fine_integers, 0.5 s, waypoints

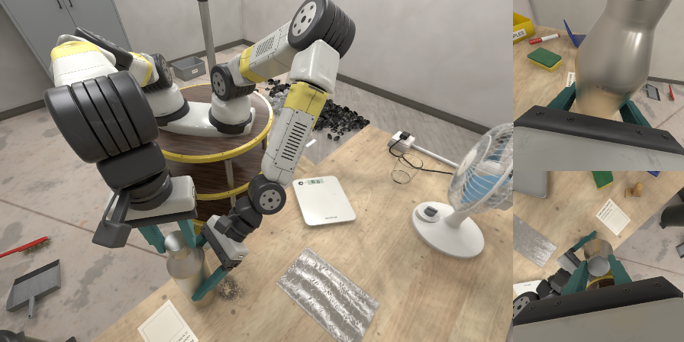R 672 202 273, 0 0 -100, 36 -93 0, 41. L 680 195 111, 60 -56 -57, -69 -72 -1, 77. Camera 838 384 662, -68 -14 -72, -18 98 -1
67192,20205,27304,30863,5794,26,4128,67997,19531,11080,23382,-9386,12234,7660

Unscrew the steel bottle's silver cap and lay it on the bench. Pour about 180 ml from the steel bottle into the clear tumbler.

67186,18993,29909,30881,5684,-19,3153,68004,19617,11207,23436,-9322,12155,6646
